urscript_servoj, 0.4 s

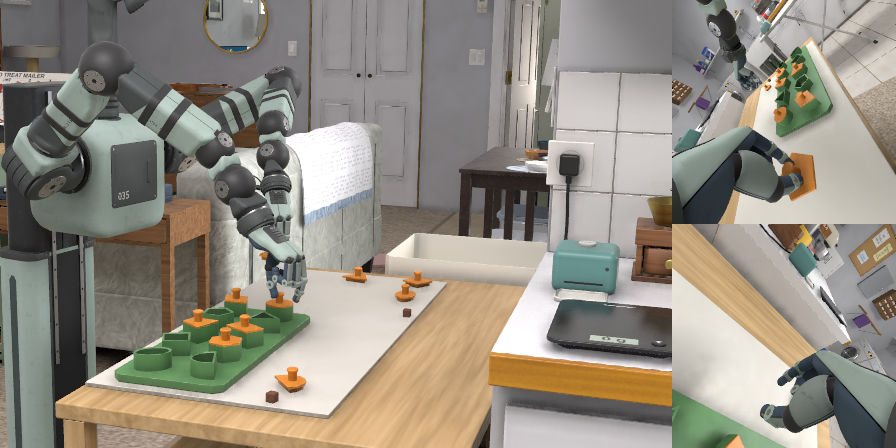R joints 136 14 23 99 28 0 -7, 597 -188 877, -1 0 -100, 100 -7 -1, 18, tips 13 18 105, 13 61 106, 5 36 62, -8 34 55. L joints 139 54 44 140 35 5 -60, 385 126 876, 0 0 -100, -64 77 0, 3, tips 13 -27 104, 14 -49 105, 5 -37 55, -9 -34 49. Torso joints 626. Base. Camera 1435 -1622 1305, -45 87 -18, 89 46 2
servoj([2.3739, 0.2422, 0.4072, 1.7301, 0.4825, 0.0013, -0.1239]) # right
rq_move(199) # right
set_thumb([0.013, 0.018, 0.105]) # right
set_index([0.013, 0.061, 0.106]) # right
set_middle([0.005, 0.036, 0.062]) # right
set_ring([-0.008, 0.034, 0.055]) # right
servoj([2.4214, 0.9404, 0.7753, 2.4500, 0.6111, 0.0819, -1.0397]) # left
rq_move(245) # left
set_thumb([0.013, -0.027, 0.104]) # left
set_index([0.014, -0.049, 0.105]) # left
set_middle([0.005, -0.037, 0.055]) # left
set_ring([-0.009, -0.034, 0.049]) # left
set_torso([0.626])
set_base([0.000, 0.000, 0.0000])

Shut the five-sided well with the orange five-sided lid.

servoj([2.3537, 0.2012, 0.4261, 1.6869, 0.5312, -0.0145, -0.0499]) # right
set_ring([-0.008, 0.033, 0.055]) # right
servoj([2.3204, 0.4547, 0.9833, 2.2998, 0.6076, 0.2069, -0.5807]) # left
rq_move(255) # left
set_thumb([0.014, -0.038, 0.101]) # left
set_index([0.015, -0.038, 0.101]) # left
set_middle([0.006, -0.038, 0.053]) # left
set_ring([-0.009, -0.036, 0.047]) # left
set_base([0.000, 0.000, -0.0001])
